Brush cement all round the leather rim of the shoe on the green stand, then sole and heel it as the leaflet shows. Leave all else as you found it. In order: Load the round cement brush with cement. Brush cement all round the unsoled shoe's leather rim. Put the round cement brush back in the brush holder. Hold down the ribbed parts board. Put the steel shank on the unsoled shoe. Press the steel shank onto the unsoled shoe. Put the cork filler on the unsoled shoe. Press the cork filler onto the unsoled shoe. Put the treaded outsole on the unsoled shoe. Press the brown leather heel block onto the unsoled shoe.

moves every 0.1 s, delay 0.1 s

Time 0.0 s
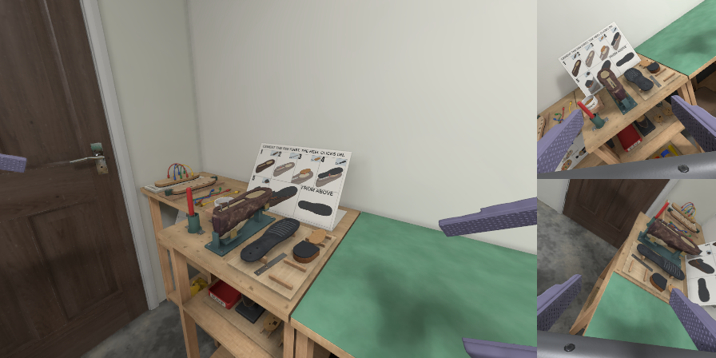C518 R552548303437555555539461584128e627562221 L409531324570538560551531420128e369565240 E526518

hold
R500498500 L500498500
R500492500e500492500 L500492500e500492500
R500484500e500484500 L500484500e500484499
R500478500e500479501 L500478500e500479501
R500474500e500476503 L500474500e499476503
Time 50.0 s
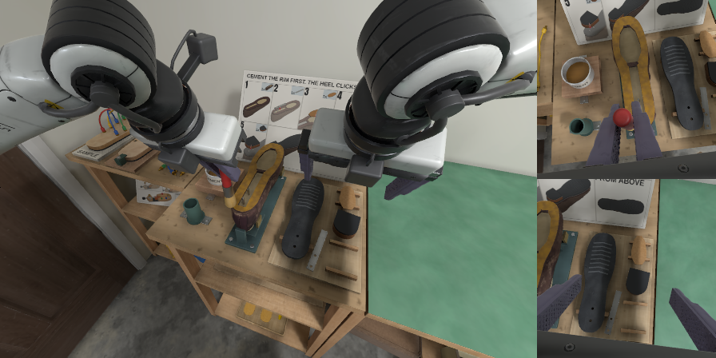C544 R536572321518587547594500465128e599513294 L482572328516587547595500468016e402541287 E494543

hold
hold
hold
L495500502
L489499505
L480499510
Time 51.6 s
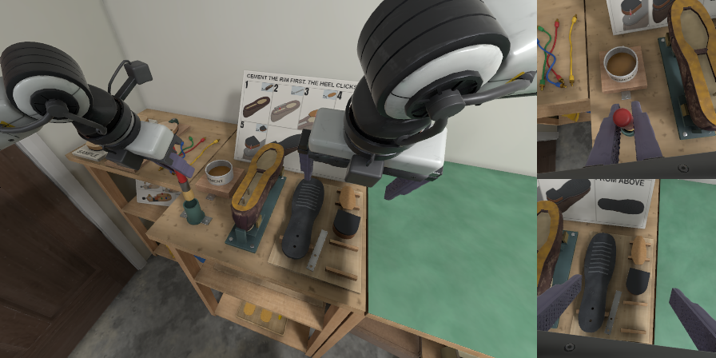C544 R536572321518587547594500465128e599513294 L453585342516587547595500468016e383551270 E494543

L499503501
hold
hold
hold
L500505500
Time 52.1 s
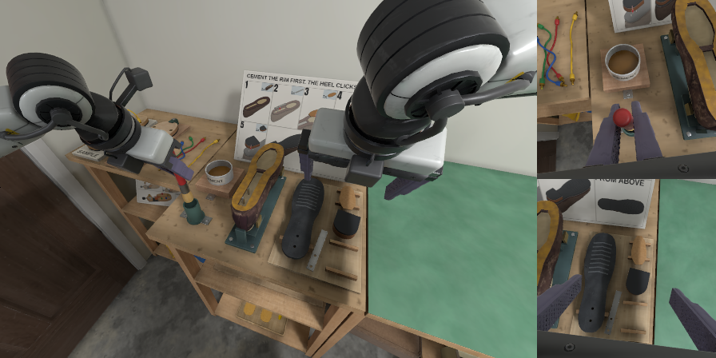C544 R536572321518587547594500465128e599513294 L452586342516587547595500468016e383551270 E494543

L500510500
L500513500
L500513500
L500514500
L500517500
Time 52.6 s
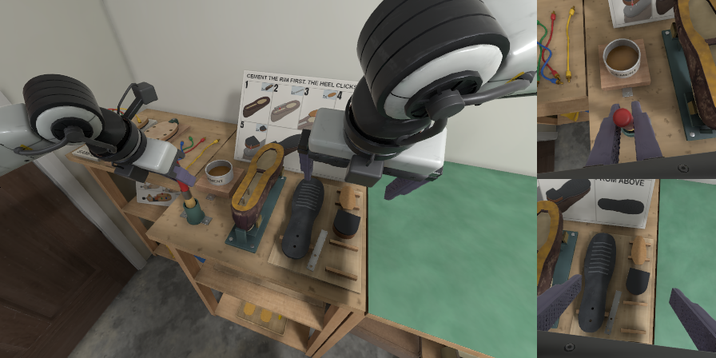C544 R536572321518587547594500465128e599513294 L453593342516587547595500468016e382554269 E494543

L499521500
L500524499
L500520500
L500514500
L500508500
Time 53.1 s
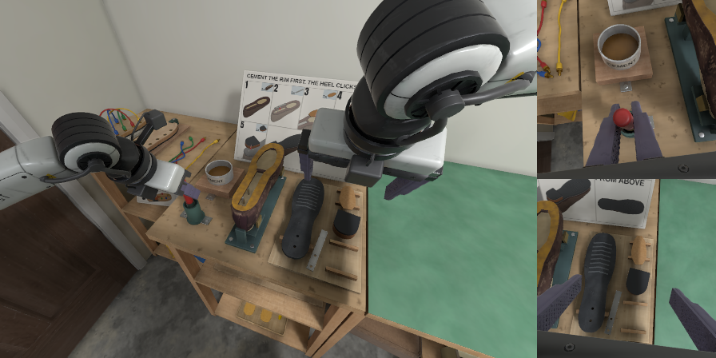C544 R536572321518587547594500465128e599513294 L452603342516587547595500468016e382559267 E494543

hold
L500503500499500501500
hold
hold
R498504497498500501460 L499503499500500500532
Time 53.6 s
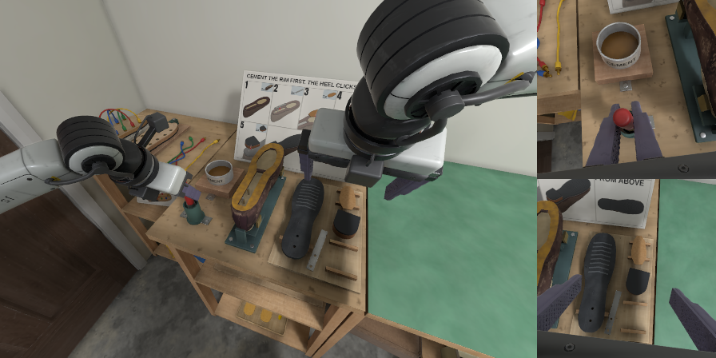C544 R536572321518587547594500465128e599513294 L453604342515587547595501468016e382559268 E494543

R495510494496501502460
R492520489493502503460
R489528484489503504500 L500501500
R487535480487503506460 L500494499
R486539479485504507460 L499488498
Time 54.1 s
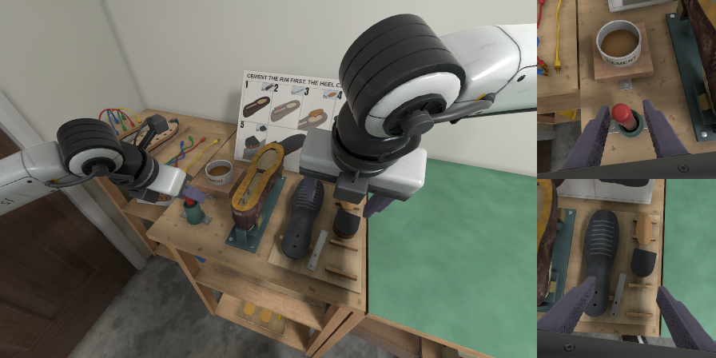C544 R532582315514593534593500462088e598517297 L452604342515587547595500468048e382559267 E494543

R486541479485504507460 L498478495
R485540479485504507460 L497469492
R487537481486503507474e502522504 L496462488
R490532484488503506500 L496459486
R493522489492502505500 L495461486
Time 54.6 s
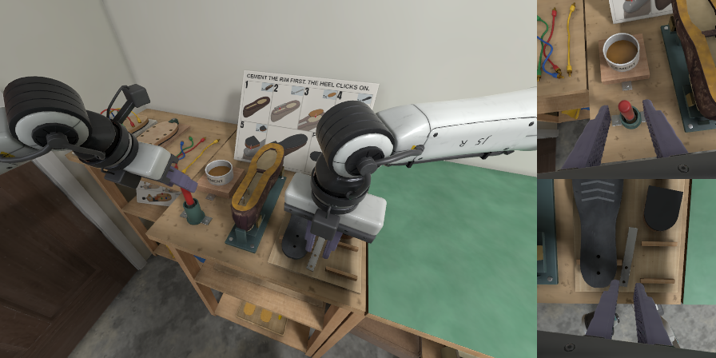C544 R524605303503600505589500455022e597532301 L451586337515587548595501468048e380552267 E494543

R495513494495501503500 L496467486
R498506497 L497477490
L498487494
L499494498
hold
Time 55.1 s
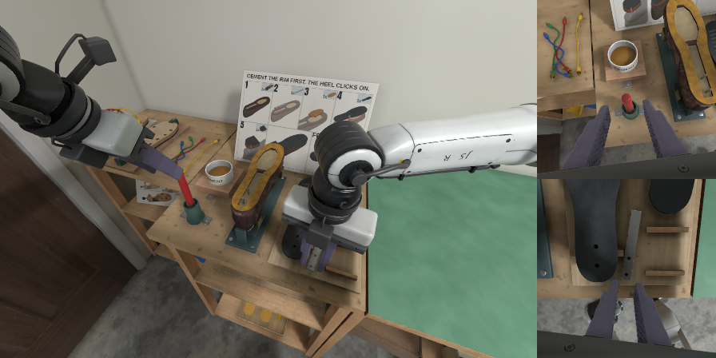C544 R523609301500600500589500454022e598535301 L449575332515587547595500468048e379547266 E494543

hold
R499506500
R499513499 L500500500
R499519499
R500522499
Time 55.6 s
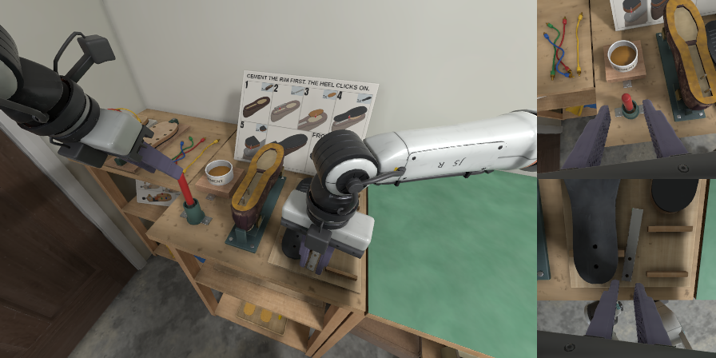C544 R523614301500600500589500454022e597538302 L449575332515587547595500468048e379547266 E494543

R500519500
R501514501
R501507501
R501504501500501500487
hold
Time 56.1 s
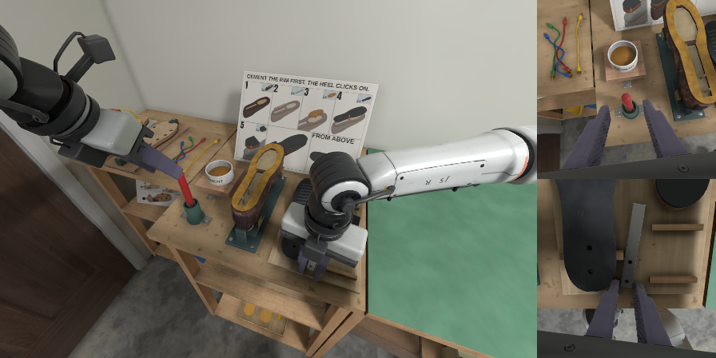C543 R523620301500600500589500454022e597541302 L449575332515587547595500468048e379547266 E494543

R500504501500500500500
hold
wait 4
R501499501
R500491501
R498477501
